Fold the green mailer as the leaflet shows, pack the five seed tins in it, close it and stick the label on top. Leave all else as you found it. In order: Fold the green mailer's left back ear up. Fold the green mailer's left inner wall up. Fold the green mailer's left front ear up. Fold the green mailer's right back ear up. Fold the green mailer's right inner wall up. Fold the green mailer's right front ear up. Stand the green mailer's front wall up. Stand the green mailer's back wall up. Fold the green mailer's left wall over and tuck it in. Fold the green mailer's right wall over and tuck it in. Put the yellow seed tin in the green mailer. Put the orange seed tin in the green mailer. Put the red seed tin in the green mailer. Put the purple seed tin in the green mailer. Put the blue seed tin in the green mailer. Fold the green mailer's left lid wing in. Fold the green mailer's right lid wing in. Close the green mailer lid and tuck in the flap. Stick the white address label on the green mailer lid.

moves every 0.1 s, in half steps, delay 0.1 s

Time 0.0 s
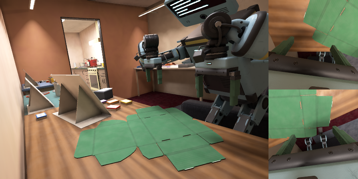C512 R525536459500600500461500592110e524513529 L561540367500600500461500592110e631514352

hold
B501502498
B504507494
B509514488
B513521482
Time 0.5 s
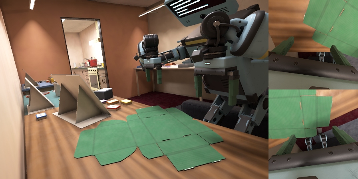C512 R524536458500600499462500593110e524513528 L559540366500600500463500593110e628514349

B516526477
B518530473
B520532471
B521533471
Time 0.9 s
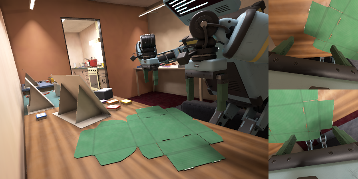C512 R520536453500600500469500595110e524513525 L548540359500600500469500595110e618514340

B520532472
B518529474
B515525477
B512519482
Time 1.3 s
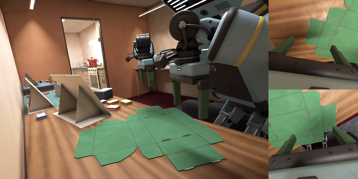C512 R514536448500600500477500597110e524513519 L534541351500600500477500597110e602514326

B508513488
B504507494
hold
hold
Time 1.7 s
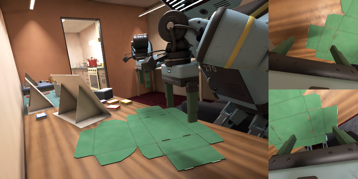C512 R512536446500600500480500598110e524513516 L529541349500600500480500598110e594514321

hold
hold
hold
hold
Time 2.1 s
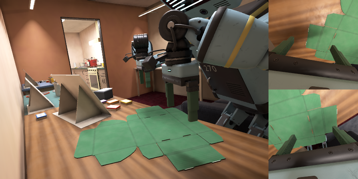C512 R512536446500600500480500598110e524513516 L529540349500600500480500598110e594514321

hold
R513520489500500500470e500494502 L492516507500500500470e498500500
R526544476500500500460e498488502 L483534515500500500460e494494502
R534562468500500500460e498484498 L477548521500500500460e488492503
R538568464500500500460e497484492 L472554524500498500460e483502511
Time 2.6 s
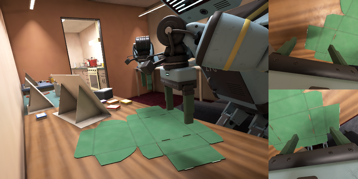C512 R515543443500600500480500598080e524511516 L526545352500600500480500598082e593513321

R538566466500500498460e501500484 L472554524500498500460e481514513
R532554470500500498460 L479544519500500500460
R519532481498500500460 L487526511500500500460
R506510494498500500470 L496508504500500500469
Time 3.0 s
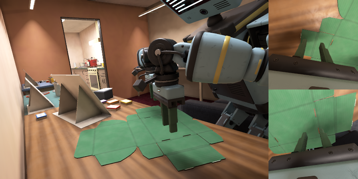C512 R523556436500600501480500598023e524513512 L521556356500600500480500598024e589516324

hold
hold
R495524490 L484524497
R489548479 L466548494
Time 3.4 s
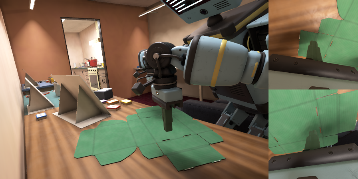C512 R523556436500600500480500598000e524513513 L521556356500600500480500598000e589516324

R486566475 L458568493
R485570477 L460572494
R493564486 L476568497
R498550494 L490554497
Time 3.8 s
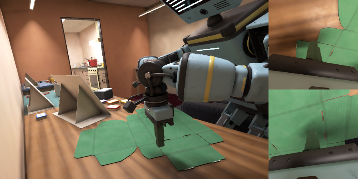C512 R520569431501600500480500598000e526519508 L513569355501600500480500598000e585521329

R500536498 L498540500
R500526500e502506500 L498526500
R500520500 L500520500
R500518500 L500518500
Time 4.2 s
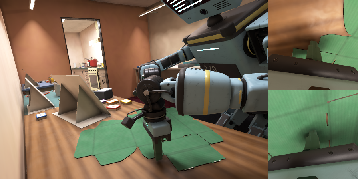C512 R520578430500600500480500598000e527523507 L512579355501600500480500598000e585525330

R500516500 L500512500
hold
hold
hold
L498504500
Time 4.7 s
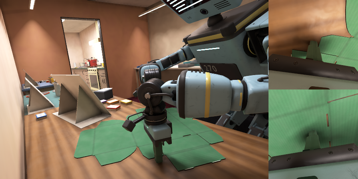C512 R520578430500600500480500598000e527523507 L512580355500600500480500598000e585526330

L497504510
L495504518
L495504522
L495504518
L495504514
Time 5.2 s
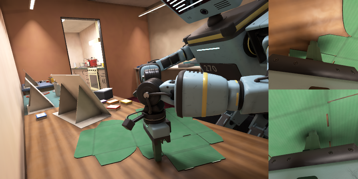C512 R520578430500600500480500598000e527523507 L512580357500600499479501598000e584526331

hold
hold
L497498512
L497492510
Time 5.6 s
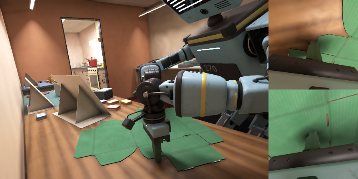C512 R520578430500600500480500598000e527523507 L512580357500600498479502598000e584526332

L497486510
L497480512
L495476514e496486498
L495472518
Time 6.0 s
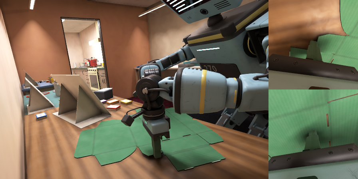C512 R519578430500600500480500598000e527523507 L512577357500600499479501598000e583525331

L495468522
L494466528
L494466534
L491470542
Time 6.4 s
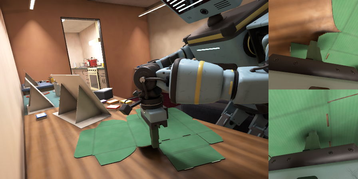C512 R519578430500600500480500598000e527523507 L511568361500600499479501598000e581522332

L489474551
L486482563
L484492571
L483500573
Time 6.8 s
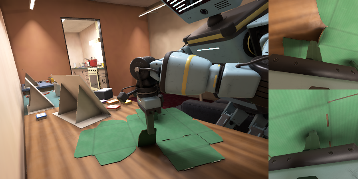C512 R519578430500600500480500598000e527523507 L509564372500600500480500598000e576521335

L484514571
L484528567e472510536
L487540555
L489546543
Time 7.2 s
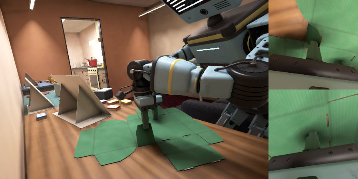C512 R519578430500600500480500598000e527523507 L506568387500600500480500598000e570523344

L492546530
L495542518
L498534508
L498526504
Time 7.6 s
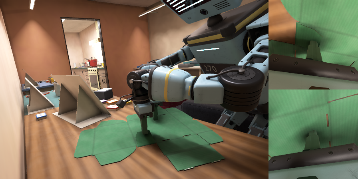C512 R519578430500600500480500598000e527523507 L504577393500600500480500598000e568528349

L498516500
L498512498500500500500
L500492492
L501470482
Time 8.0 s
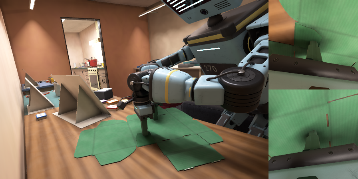C512 R519578430500600500480500598000e527523507 L504577393500600500480500598000e568528349

L501450478
L503440476
L506430470
L508422462e508446466
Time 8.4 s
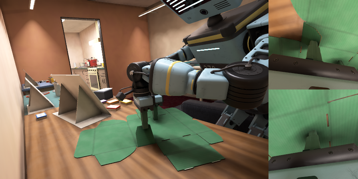C512 R519578430500600500480500598000e527523507 L506564387500600500480500598000e569522345

L525440445e525446449
L542466431e548468439
L553492423
L557502419
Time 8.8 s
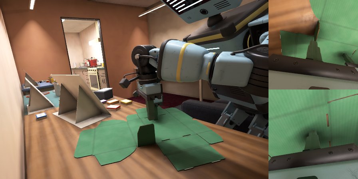C512 R519578430500600500480500598000e527523507 L514555373500600500480500598000e578515332

L559508422
L559512422
L559524428
L562536434
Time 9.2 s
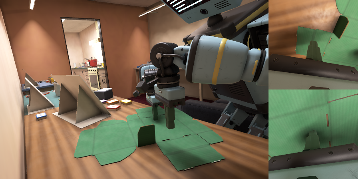C512 R519578430500600500480500598000e527523507 L525557358500600500480500598000e590515323

L564548442
L561554446
L551564453
L538572464
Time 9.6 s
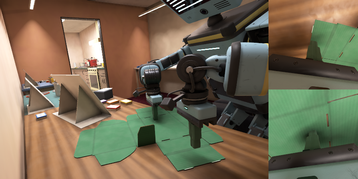C512 R519578430500600500480500598000e527523507 L539567346500600500480500598000e608515316

L521570479
L506558494
L498532506
L495508514
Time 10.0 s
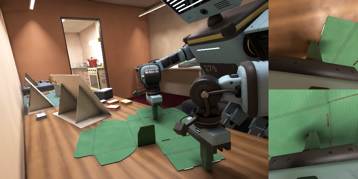C512 R519578430500600500480500598000e527523507 L543580343500600500480500598000e614518315

L495504518
L495504518
hold
hold
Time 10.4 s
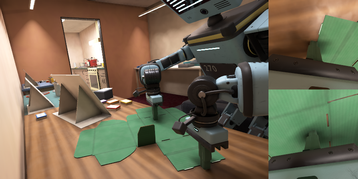C512 R519578430500600500480500598000e527523507 L543580344500600499479501598000e613518315

L495498510
L495492510
L495486510
L495482512
L495478514
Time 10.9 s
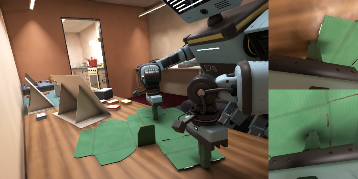C512 R519578430500600500480500598000e527523507 L543578344500600499479501598000e613518315

L495474516
L495470522
L492466528
L492466534
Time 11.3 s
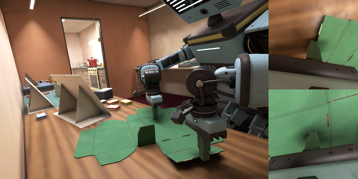C512 R519578430500600500480500598000e527523507 L543572346500600498479502598000e612516315

L490468539
L487474551
L484480563
L484492571e457508515
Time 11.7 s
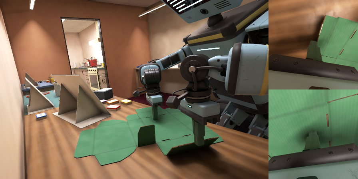C512 R519578430500600500480500598000e527523507 L541565354500600499479501598000e606517317

L484500569
L486508561
L489510547
L499484512
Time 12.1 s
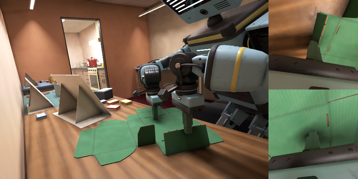C512 R519578430500600500480500598000e527523507 L538565368500600500480500598000e597520321

L517458479
L548458473
L575474485
L588492497
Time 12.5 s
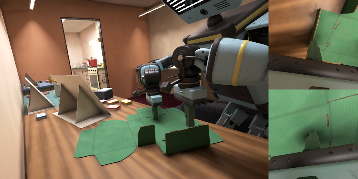C512 R519578430500600500480500598000e527523507 L543558366500600500480500598000e602516318

L590508508
L580534509
L560558508
L534578504
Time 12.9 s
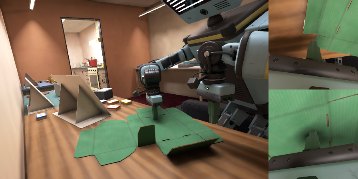C512 R519578430500600500480500598000e527523507 L564562367500600500480500598000e620513313

L512588501e514514501
L502578498
L498558500
L498530508
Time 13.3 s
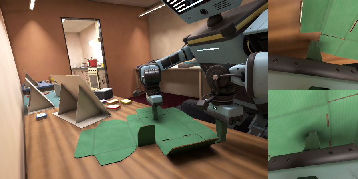C512 R519578430500600500480500598000e527523507 L567577367500600500480500598000e621516313

L495508514
L495506518
L495506518
L495506514
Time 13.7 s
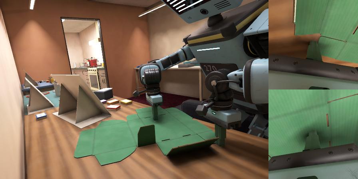C512 R519578430500600500480500598000e527523507 L567580368500600499479501598000e620518314

hold
hold
L495500510
L495494510
L495486510
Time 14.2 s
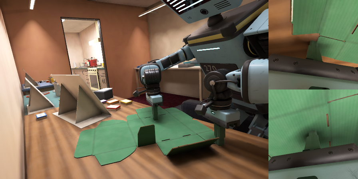C512 R519578430500600500480500598000e527523507 L566580369500600499479501598000e619518314

L495480510
L495476512
R502516500 L493472516
L493468520
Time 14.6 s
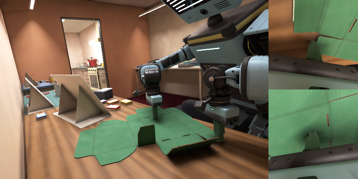C512 R519578430500600500480500598000e527523507 L566576370501600499479501598000e618518314

L491464523
L490464531
L488466539
L485472549
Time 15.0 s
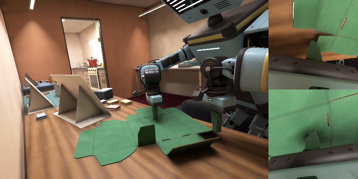C512 R519578430499600500480500598000e527523507 L566568374501600499479501598000e612518315

L484478561
L484492571
L483500575
L481512573e425522545
